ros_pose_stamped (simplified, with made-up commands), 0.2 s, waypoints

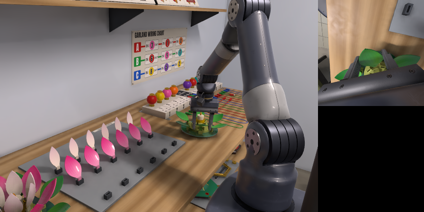R 382 -298 65, 0 1 -100, 87 50 1, 55. Base. Camera -26 664 525, 51 -79 -34, -83 -56 4
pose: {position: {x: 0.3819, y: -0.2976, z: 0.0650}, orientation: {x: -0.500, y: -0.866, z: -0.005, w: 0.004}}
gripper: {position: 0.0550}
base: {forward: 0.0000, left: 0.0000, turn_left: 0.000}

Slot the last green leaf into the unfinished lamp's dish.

pose: {position: {x: 0.3816, y: -0.2977, z: 0.0595}, orientation: {x: -0.502, y: -0.865, z: -0.001, w: -0.001}}
gripper: {position: 0.0509}
base: {forward: 0.0000, left: 0.0001, turn_left: 0.001}
